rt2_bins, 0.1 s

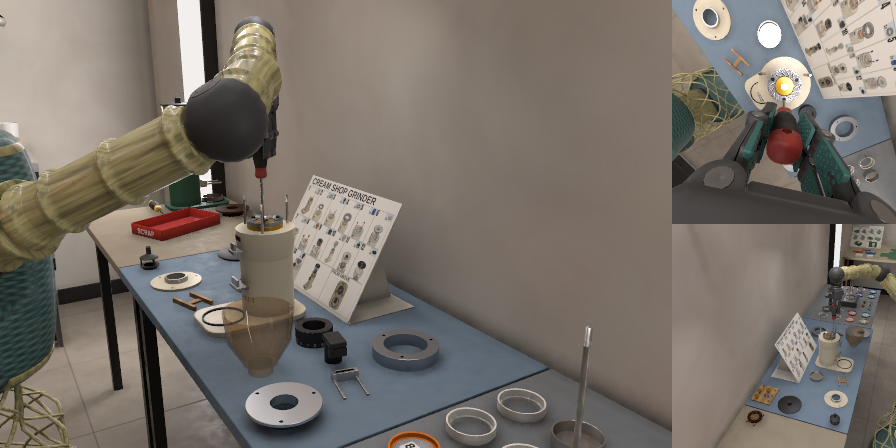R 628 -129 399, 0 -1 -100, 73 -68 1, 31. Base. Camera 151 -1365 594, 46 85 -27, 88 -48 -1

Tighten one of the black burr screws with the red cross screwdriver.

0 128 128 128 128 128 99 255 128 128 128
